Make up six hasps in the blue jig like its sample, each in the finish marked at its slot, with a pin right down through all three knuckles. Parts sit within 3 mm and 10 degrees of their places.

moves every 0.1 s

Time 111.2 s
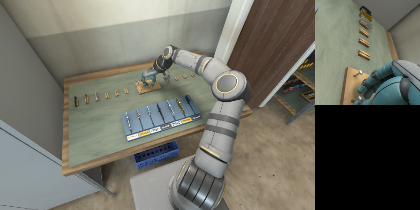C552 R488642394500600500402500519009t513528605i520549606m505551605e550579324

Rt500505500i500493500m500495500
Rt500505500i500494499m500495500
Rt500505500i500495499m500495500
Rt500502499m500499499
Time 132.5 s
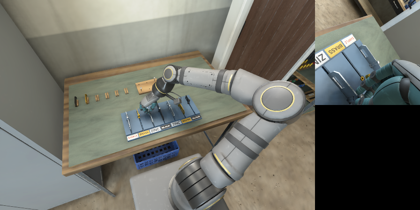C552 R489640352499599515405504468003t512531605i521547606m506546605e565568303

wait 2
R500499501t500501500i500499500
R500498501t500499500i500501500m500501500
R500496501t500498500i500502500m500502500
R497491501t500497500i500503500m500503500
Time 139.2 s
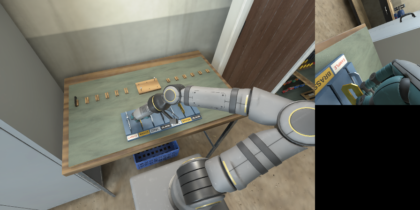C552 R480636338482592533406493468000t512535604i520544606m506546605e574570291

R502503499
hold
hold
R500500501
R500502502498502501500
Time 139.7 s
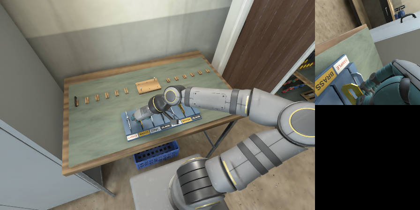C552 R481637338482592533406493468000t512535604i520544606m506546605e575570291

R500506503495506502500
R500509504494507503500
R500511503
R500510502498503501500
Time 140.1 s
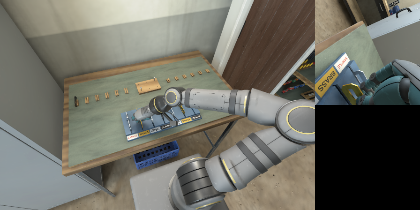C552 R481640338481594530404489474000t512535604i520544606m506546605e574571292

R500510501
R500508500
R500507500
hold
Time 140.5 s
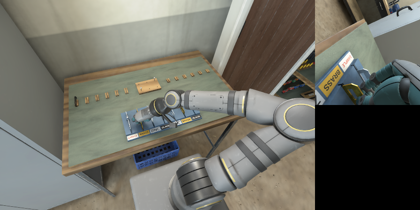C552 R481642338482594530404489475000t512535604i520544606m506546605e574571293

R500503501
R500501502t502510496i498494497
R499501504
R498501505
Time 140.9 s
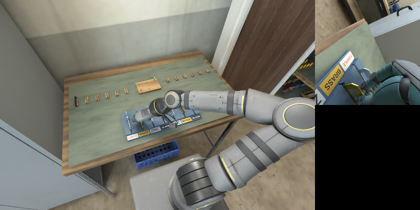C552 R481643339482594530404489475000t512535604i520544605m506545605e574571294

R498500506
R498500507
R498500508
R498500507
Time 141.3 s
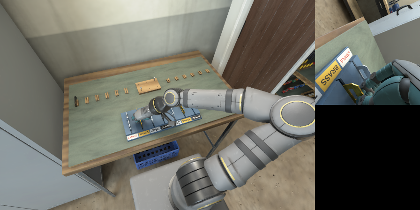C552 R480643341482594530404489475000t512535604i519544605m506545605e573572295

hold
hold
hold
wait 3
R499501501
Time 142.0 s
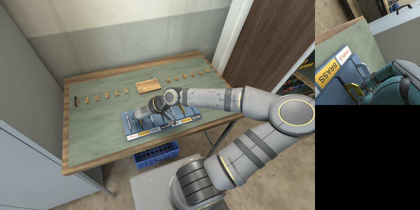C552 R480643342482594530404489475000t512535604i519544605m506545605e573572296

hold
hold
R499501501
hold
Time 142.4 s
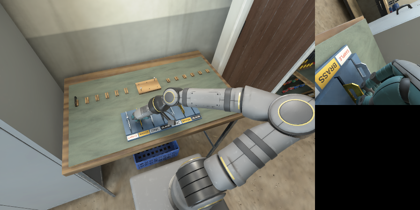C552 R480643342482594530404489475000t512535604i519544605m506545605e573572296

hold
R499500501t502508498i499496499m499496498
Rt501503499i500499499m500499499
R500499501t500499500i500501500m500501500
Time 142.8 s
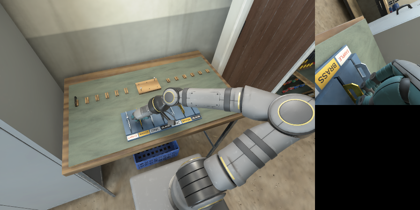C552 R479643342482594530404489475000t513534604i519544605m506546605e573571296

R500497501t500499500m500501500
R500490501t500498500i500502500m500502500
R500483504499501500500t500498500i500503500m500503500
R499480519496505499500t500494500i500507500m500506500
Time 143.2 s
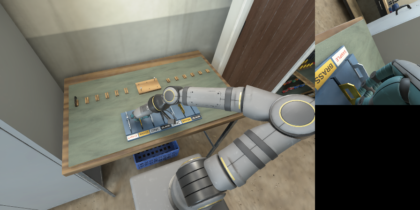C552 R479641342482594530404489475002t512532604i520546605m506547605e573571295

R498482538492509497500t500490500i500511500m500510500
R496490556489514496500
R495497567486517495500t500493500
R495503573486518495500
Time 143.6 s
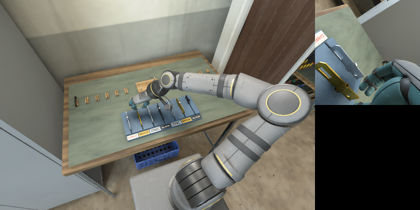C552 R479636356488597521401490488021t512523604i520556605m506557605e566569303

R496505575486519494500
R496506574486519494500
R496506569487518494500
R497505557489514496500
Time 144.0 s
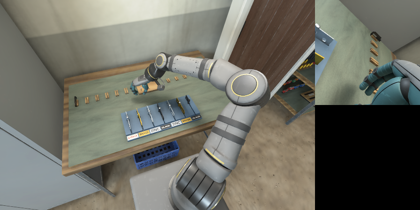C552 R478638379497600506401496509024t512521604i520557605m506558605e553572317

R498505542492511497500
R499503526
hold
hold
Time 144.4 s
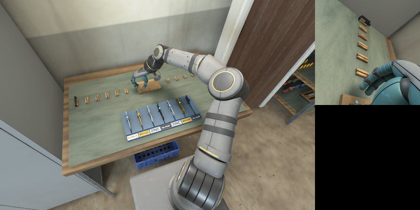C552 R477639389499600499402499518024t512521604i520557605m506558605e547576324

hold
hold
hold
R500504502t500502500i500499500
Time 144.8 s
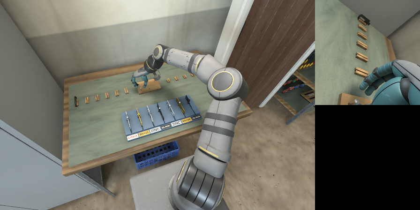C552 R477639390500600500402500519024t512521604i520557605m506558605e546576324

R500509503t500506500i500495500m500496500
R500511503
R500511502t500505500i500495500m500496500
Rt500504500i500495500m500496500
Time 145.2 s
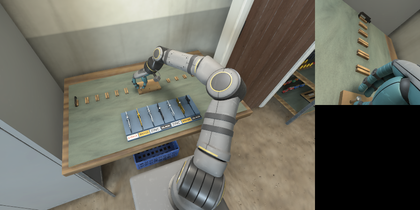C552 R477642391499600500402500519014t512526604i520552605m506554605e546578325

Rt500504500i500495500m500496500
Rt500504500i500495500m500496500
Rt500504500i500495500m500495500
Rm500495500
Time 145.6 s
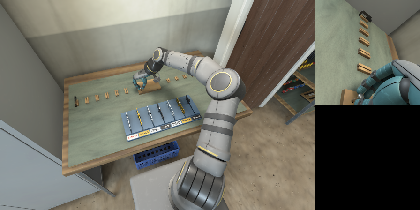C552 R477643391499600500402500519006t512530605i520548606m506550605e546578325

Rt500499500i500500499
Rm500495500
R500499500m500495500
R500491500t501504499i500497500m499500500
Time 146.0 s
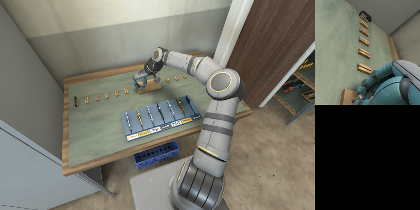C552 R477643391499600500402500519005t512529605i520548605m506545605e546578325

R500481498
R501467491500497500500
R501459481500493500500
R500464462500487500500
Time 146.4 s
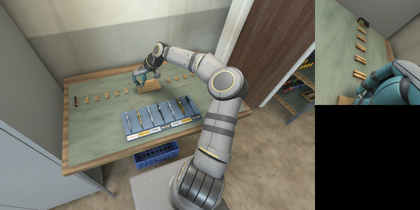C552 R477635388499600500401500516003t512531604i521547606m505545605e547574323

R500477445500481499500
R500489433500477499500
R501496428500475500500e523486475
R501499428500475500500e522490476
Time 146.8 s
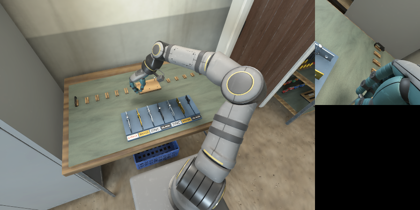C552 R477629370500600500400500494003t512531604i521547606m505546605e552568314

R501500431500476500500e520493479
R501500443499480500500
R500500458499485500500
R500500475499491500500
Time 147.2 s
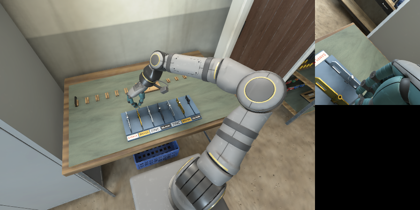C552 R477629352500600501404500473003t512531604i521547606m505546605e558566308

hold
R500500495
hold
hold
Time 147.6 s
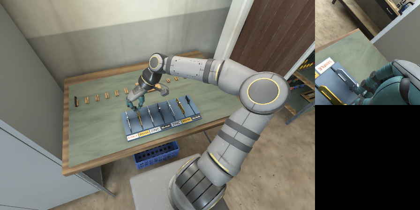C552 R477629347500600500405500468003t512531604i521547606m505546605e558565308

hold
R501502502496500504500
R503505504493500508500
R504507505490500512500
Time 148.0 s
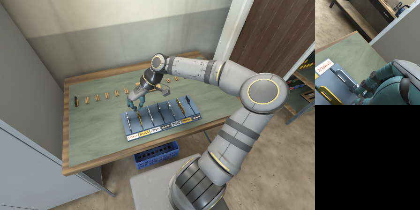C552 R477630348495600496405494468003t512531604i521547606m505546605e560568309

R504508505490500513500
R502508504492500509500
R500508503
R497507501498500502500
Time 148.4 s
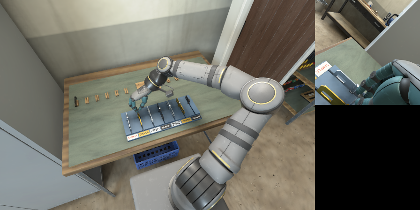C552 R478633348486598488407483469003t512531604i521547606m505546605e563575312

R497507501
R498507501
R500507500
R501509500
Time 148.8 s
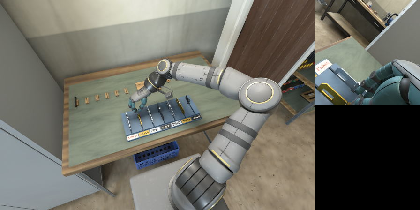C552 R477635348485598488407482469003t512531604i521547606m505546605e563576313

R501512500
R501514500
R500514500
R500510500
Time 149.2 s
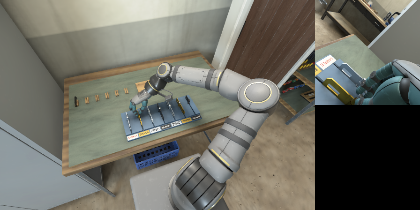C552 R477639348485598487407482469003t512531604i521547606m505546605e564577314

hold
hold
hold
hold
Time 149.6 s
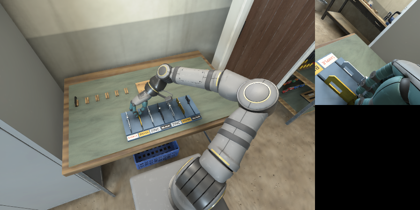C552 R477640348485598488407482469003t512531604i521547606m505546605e564578315

hold
Rt501502500
R500499501t500501500i500499500
R500498501t500499500i500501500
R499496501m500501500
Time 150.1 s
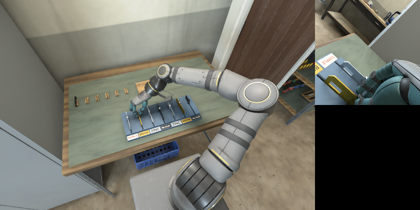C552 R477640348485598488407482469003t512530605i521547606m505546605e564578315

R497491501t500498500i500502500m500503500
R491486502502500500500t500497500i500503500m500504500
R477487506504500500500t500495500i500505500m500506500
R460492510507501501500t500494499i499508499m500508500
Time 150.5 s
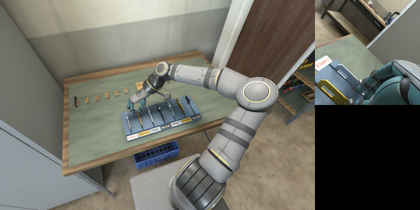C552 R475637349485598489407483469010t512527605i521550606m505549605e562576315

R445498514510501501500t501496499i499506499
R437501516511501502500t501498500
R433503517512501502500i500501500
R431503517513502502500
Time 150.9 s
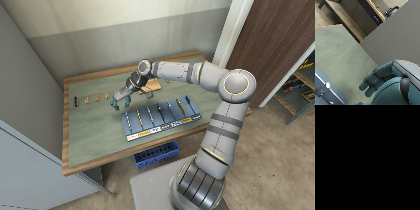C552 R456636354484599500407485468020t513523604i520556605m505556605e550576322

R431504518513502502500
R431504517513502502500
R431504518513501502500
R430504518513501502500
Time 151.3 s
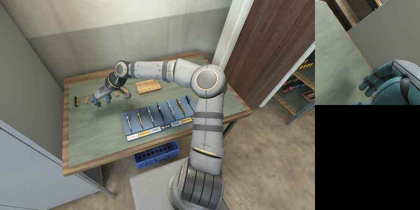C552 R434638361483598514406488467020t513523605i520556605m505556605e532577328

R430504518513502502500
R431505517513502502500
R434505517513502502500
R438505515512501501500
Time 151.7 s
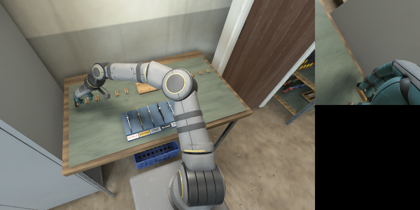C552 R412639367482595527406491467020t513523605i520556605m505556605e513581329

R450503513510501501500
R463502509508501501500
R479501506
R490501503
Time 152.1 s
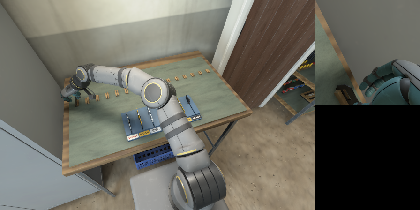C552 R399640370481592535406493467020t513523605i520556605m505556605e499587327

hold
hold
hold
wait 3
R501498501
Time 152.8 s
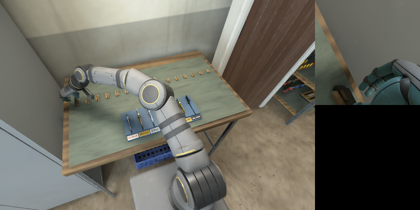C552 R398640371481591536406493468020t513523605i520556605m505556605e498588327

hold
hold
R501499500
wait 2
R502504500t500505500i500495500m501495500
R501509499
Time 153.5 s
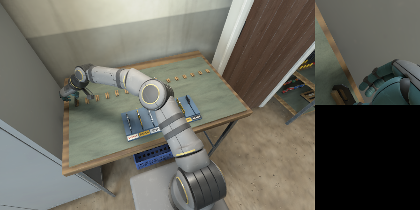C552 R398640371481591536406493468020t513523605i520556605m505556605e498587327

R501513500t500505500i500495500
R501512500t500505500i500495500m500495500
R501508500t500505500i500495500m500495500
R501504500t500505500i500495500m500495500
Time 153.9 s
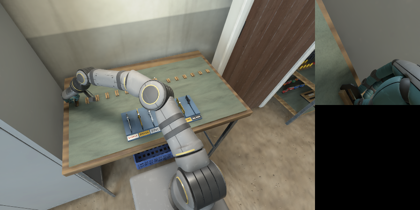C552 R398644371481591536406493468006t513530605i520549606m506549605e498589328

Rt500505500i500494500m500495500
Rt500505500i500494500m500495500
Rt500503499i500499499m499499499
R501498500t501507497i499498498m499498498
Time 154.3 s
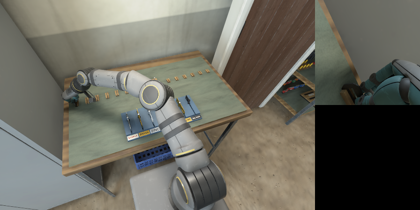C552 R398644371481591536406493468000t513533605i521544606m506545606e498589328

R501492500t501511495i498497497m499497497
R502483500m500496498
R510471499i499496499m500495498
R522465498i499495499
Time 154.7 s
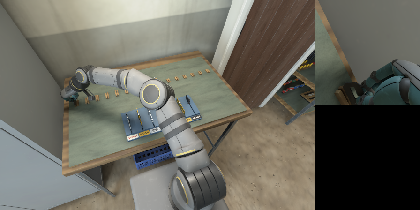C552 R398640371481591536406493468000t513535604i520545605m505545605e499587327

R541471497
R556482496t501509497
R567492495
R571497494e566476496
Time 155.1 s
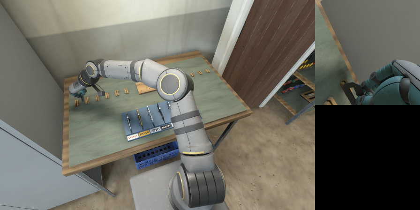C552 R413633370481591537406493468000t513534604i520544605m506545605e514576327

R572499493
R573499493
R573499493
R573499493
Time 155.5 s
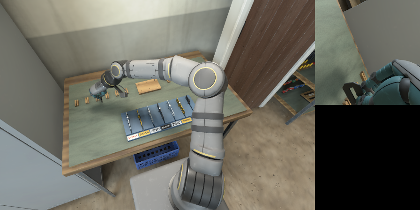C552 R436633367481591537406493468000t513534604i520544605m506545605e535571324

R572499494
R572499494
R572499494
R572499494
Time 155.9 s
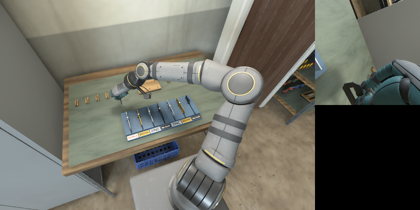C552 R456633366481591537406493468000t513534604i520544605m506545605e553570316

R572499494
R572499494
R572499495
R572499495
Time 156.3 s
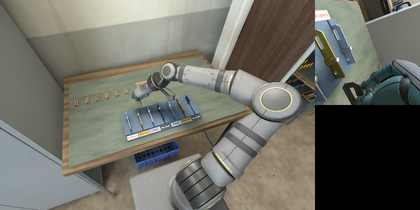C552 R482633363481591536406493468000t513534604i520544605m506545605e569573304

R572499495
R572499495500500500500
R572499495
R572500495
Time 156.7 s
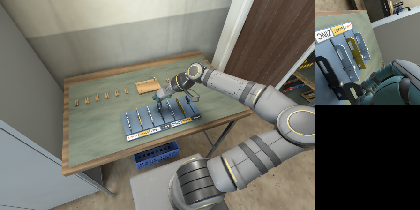C552 R504633361481591536406493468000t513534604i520544605m506545605e580578291

R572500494
R572500495500500500500
R569501495
R563504496
